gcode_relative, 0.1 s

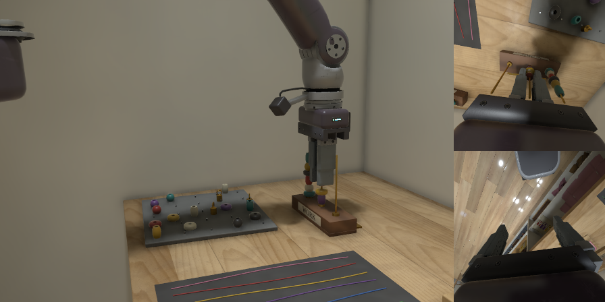R 326 -126 221, 0 0 -100, 0 100 0, 94. L 380 576 81, 0 -1 -100, -70 71 0, 17. Base. Camera 590 -124 291, -49 85 -21, 87 49 -4

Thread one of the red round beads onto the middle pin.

T2 G91 G1 X-0.3 Y0.0 Z-0.7 A0.0 B0.0 C0.0 S31.8
